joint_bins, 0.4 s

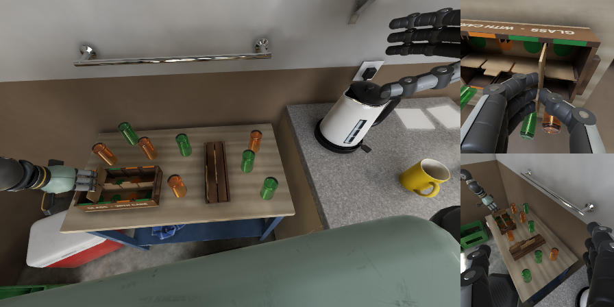R joints 70 135 -49 136 -15 52 -171, 354 -326 544, 57 69 -44, 79 -61 7, 126, tips 0 -75 145, 23 74 147, 0 74 147, -23 74 147. L joints 83 85 -100 113 -53 -5 17, 474 405 127, 30 -20 -93, 16 97 -15, 0, tips 0 9 144, 23 -5 146, 0 -5 146, -23 -6 146. Torso joints 752. Base. Camera 122 -13 707, 55 -10 -83, -19 -98 0

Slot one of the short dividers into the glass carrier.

128 128 128 128 128 128 128 255 128 128 128 128 128 128 128 128 128 128 128 128 124 126 126 125 132 127 126 0 128 128 128 128 128 128 128 128 128 128 128 128 128 128 128 128
